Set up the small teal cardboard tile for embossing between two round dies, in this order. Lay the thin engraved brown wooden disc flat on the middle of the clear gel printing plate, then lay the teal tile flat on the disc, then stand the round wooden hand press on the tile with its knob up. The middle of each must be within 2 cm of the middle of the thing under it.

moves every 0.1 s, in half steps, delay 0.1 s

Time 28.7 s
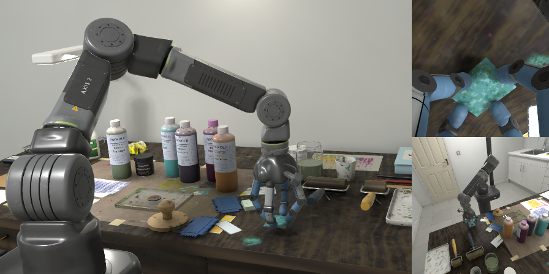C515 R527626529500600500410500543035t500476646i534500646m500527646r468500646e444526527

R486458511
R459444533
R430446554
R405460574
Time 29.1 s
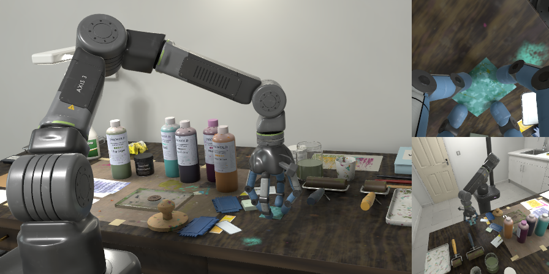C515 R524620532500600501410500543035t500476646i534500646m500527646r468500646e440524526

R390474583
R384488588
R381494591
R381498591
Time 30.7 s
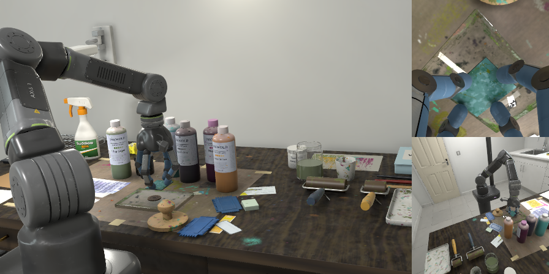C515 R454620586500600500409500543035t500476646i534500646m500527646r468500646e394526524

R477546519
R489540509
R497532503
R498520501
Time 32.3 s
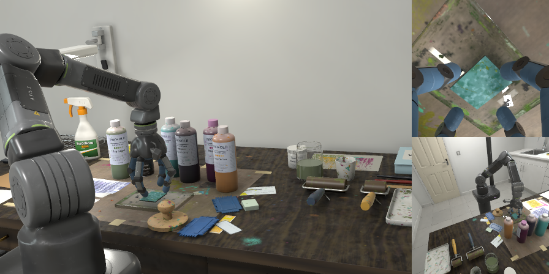C515 R450623588500600500409500542063t500460647i540500647m500539647r461500646e392528524

R534442386t500506499i494500499m500492499r506500499
R539460373t500502500i497500500m500498500r503500500
R540474368t500503499i496500499m500497499r504500499
R539486373t500500501i499500501m500501501r500500501
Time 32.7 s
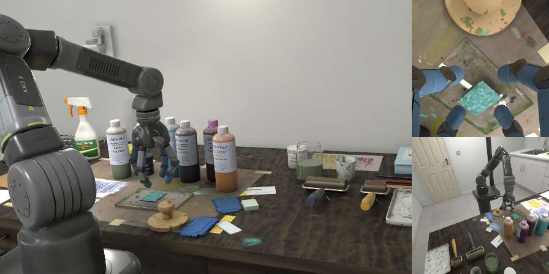C515 R455613572500600501410499543052t500466646i535500646m500533646r465500646e392518513

R534498386e514458440
R526512415t500499501
R516522443
R509520470
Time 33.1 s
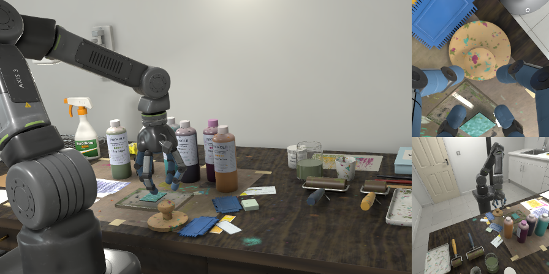C515 R461611554500600501410499543053t500466647i534500647m500534647r465500647e394511503

hold
R502506496
hold
hold
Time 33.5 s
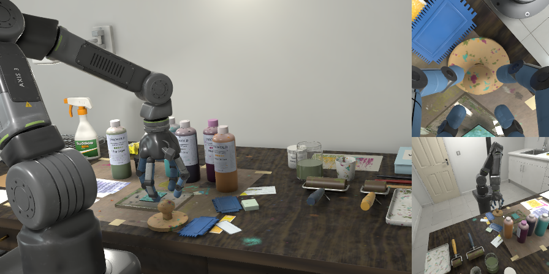C515 R462614550500600501409499542053t500466647i534500647m500534647r465500647e395510503

hold
R501514502
R504528502
R504540502
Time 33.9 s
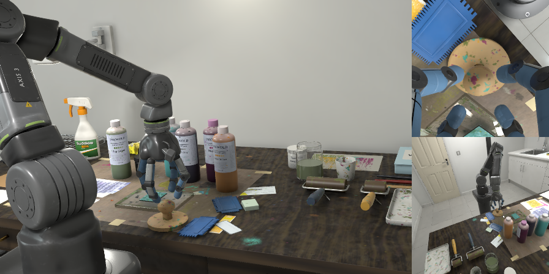C515 R462615550500600500409500542053t500466647i534500647m500534647r465500647e395510503

R504542502
R501538502
R501530502
R498520501
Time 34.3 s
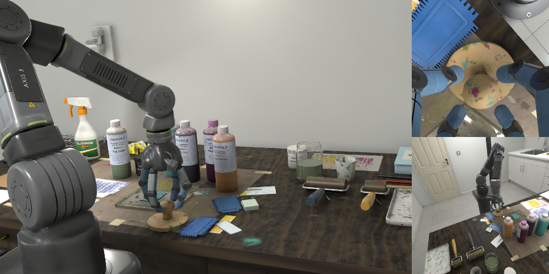C515 R463621550500600500409500543053t500466647i534500647m500534647r465500647e396512507

R500510500
hold
Rt500504500i496500500m500496500r503500500
Rt500506500i494500500m500494500r505500500
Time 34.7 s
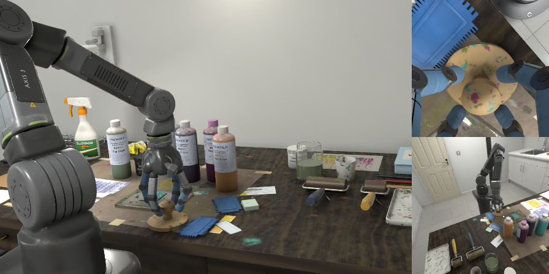C515 R463623550500600500410500543053t500466647i534500647m500534647r465500647e397512508

Rt500506500i494500500r505500500
Rt500506500i494500500m500494500r505500500
Rt500506500i494500500m500494500r505500500
Rt500506500i494500500m500499500r505500500
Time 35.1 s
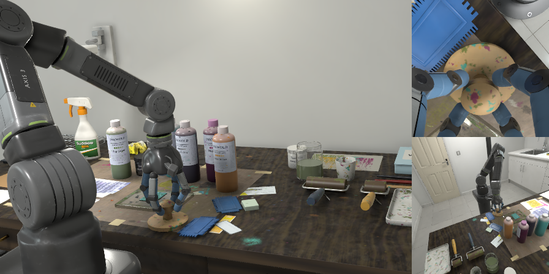C515 R462623550500600500409500543040t500473647i528500647m500529647r471500647e397512508

Rt500502499i498500499m500497499r501500499
Rt500505497i492500496m500490496r507500497
Rt500509495i486500493m500483493r513500494
Rt500512495i482500492m500480492r517500493
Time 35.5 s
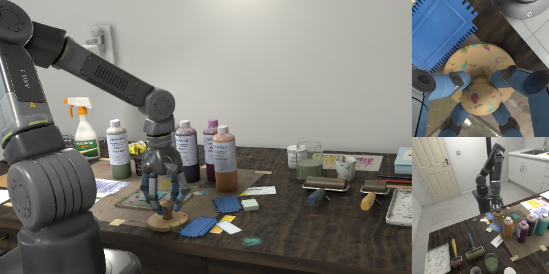C515 R462623550500600500409500543038t500474647i526500647m500528647r472500647e397512508

R500498500i484500493m500481492
R500492500
R500482500m500482493r516501494
R500468500
R500458500
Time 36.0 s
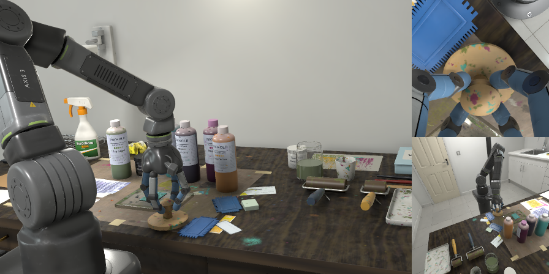C515 R462622550500600500410500543037t500475646i525500646m500527647r473500646e396512508

R500464500
R500478500
hold
hold
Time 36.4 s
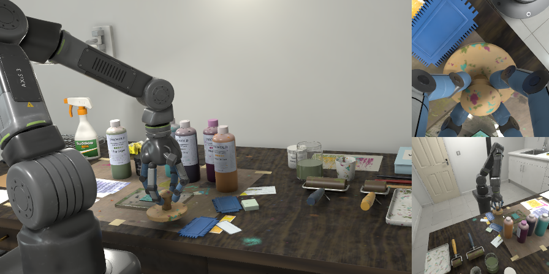C515 R462617550500600500410500543037t500475646i525500646m500527647r473500646e396511505

hold
R498484510
R492472525
R481466556
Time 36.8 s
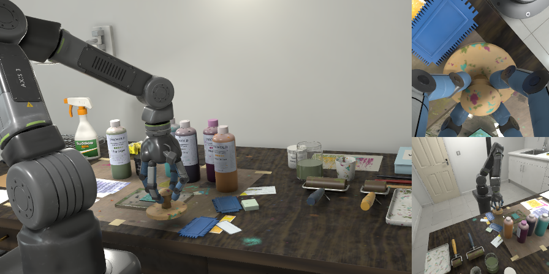C515 R462615551500600500409500542037t500475646i525500646m500527647r473500646e395511505

R471472588
R463482614
R458492626
R456502628i484501494
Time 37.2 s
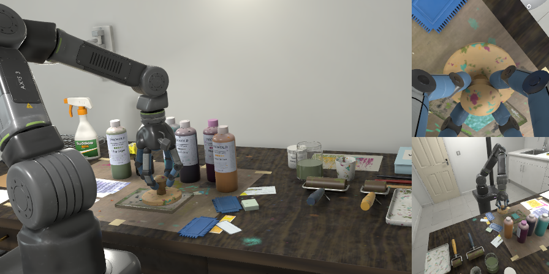C515 R458611564500600500409500543036t500475646i525500646m500527647r473500646e393514508

R457510619
R465520600
R471526579
R481530553
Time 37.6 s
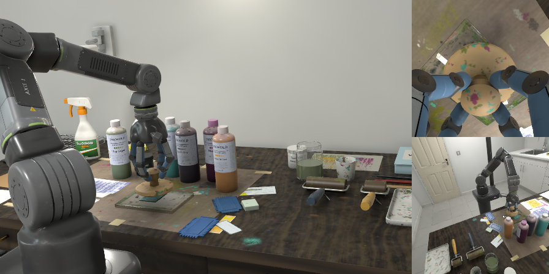C515 R452614584500600500409500542037t500475646i525500647m500528647r473500646e392523520

R488532536
R495530519
R498526510
R500516503
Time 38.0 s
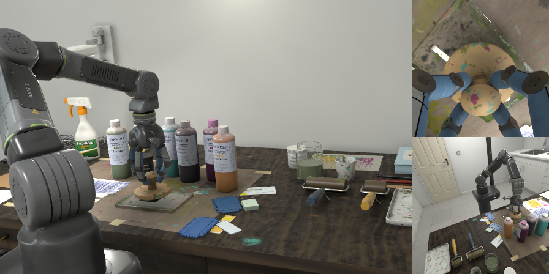C515 R450618588500600500410500543037t500475646i525500647m500528647r473500646e393526523

hold
R500504500
hold
hold
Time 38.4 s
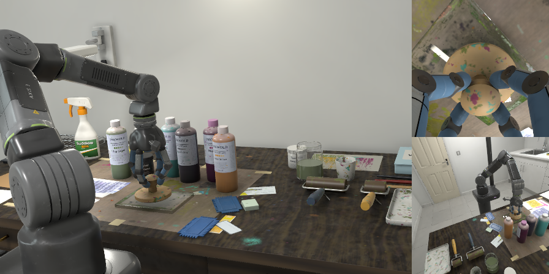C515 R450619589500600500410500543037t500475646i525500647m500528647r473500646e393527523

hold
Rt500506498i492501497m500491497r508501497
R500498500t500501500i499500500m500499500r501500500
Rt500499500i501500500m500501500r499500500
R500494500
R500476500
R499450498t500499500i501500500m500501500r499500500
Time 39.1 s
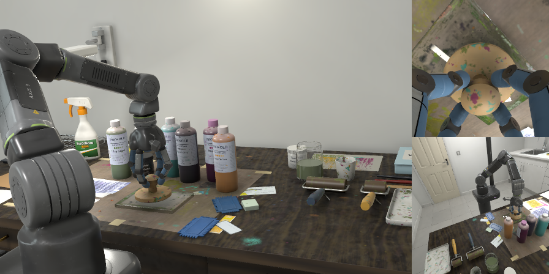C515 R450619589500600500410500543040t500473647i527500647m500530647r471500647e393527523

R499418496t500492499i509500499m500507499r493500499
R497392490t500486499i514500499m500512499r486500499
R496382475t500483500i518500500m500516499r483500500
R491382461t500487500m500512500
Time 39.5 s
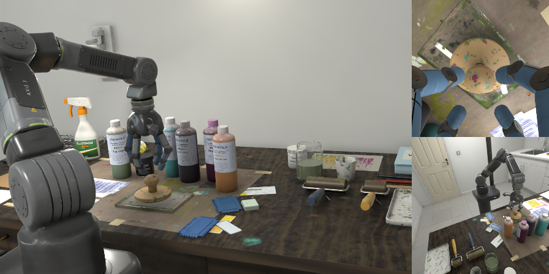C515 R450606588500600501409500542057t500464646i536500646m500537647r463500646e393523520

R492400455i508500500r494500500
R492424458t500497500r498500500
R495454471
R496476483
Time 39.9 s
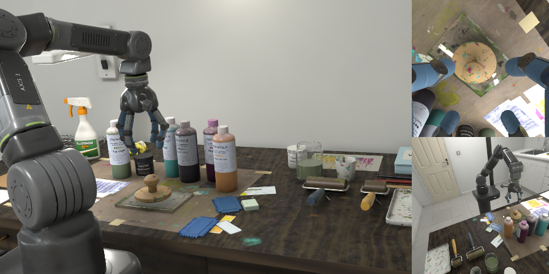C515 R448591581500600501409500543076t500454646i546500647m500546647r454500646e392516511

hold
hold
hold
hold
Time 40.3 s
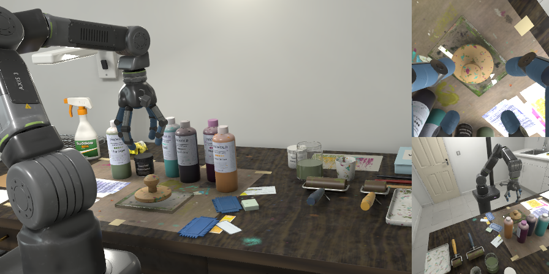C515 R448589580500600500410500543077t500454646i546500646m500546647r454500646e392514508

hold
hold
hold
hold
